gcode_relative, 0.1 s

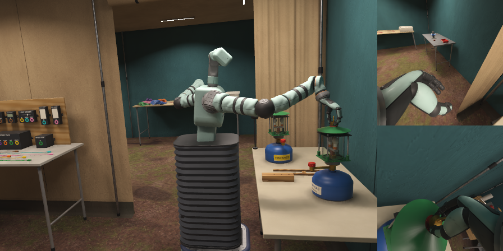R 620 -374 359, -1 0 -100, 55 -84 0, 19, tips 12 23 105, 19 55 105, 3 54 105. L -2 622 387, 65 -19 -74, -7 -98 19, 30, tips 13 -18 104, 18 -61 105, 3 -60 105. Base. Camera 198 -1804 638, -18 97 -18, 98 17 -7

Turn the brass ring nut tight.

T1 G91 G1 X0.0 Y0.0 Z0.0 A0.1 B0.1 C-6.0 S3.5
T2 G91 G1 X0.0 Y0.0 Z0.0 A0.0 B0.0 C0.0 S30.2
